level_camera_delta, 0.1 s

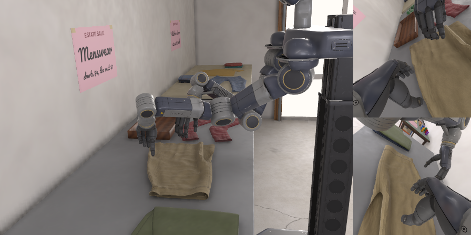R 35 475 1299, -1 100 -1, -55 -2 -83, 70, tips 15 5 124, 21 90 125, 4 89 125, -12 90 122, -28 92 108. L -122 484 1161, 0 100 1, 15 1 -99, 70, tips 15 -5 124, 21 -89 125, 4 -90 126, -12 -90 122, -27 -91 108. Base. Camera 1357, -2 30 95, 100 5 0

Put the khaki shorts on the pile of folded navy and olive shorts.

R515506476499486500499t500500500i500500500m500500500r500500500l500499500 L506503521500512500501t500500500i500500500m500500500r500500500 B500500500
